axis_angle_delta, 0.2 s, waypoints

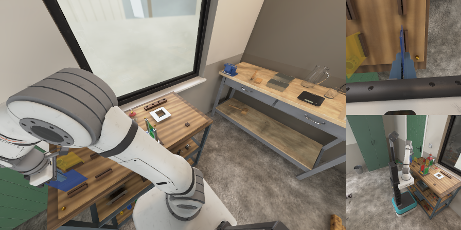R 387 406 176, 1 0 -100, -100 -6 -1, 2. Base. Camera -8 106 707, 60 -39 -70, -55 -83 0

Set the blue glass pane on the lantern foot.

position: 1.4 -4.5 2.9; rotation: 0.69 0.39 -0.61 0.1; gripper: 0.0
base: 0.0 0.0 0.0
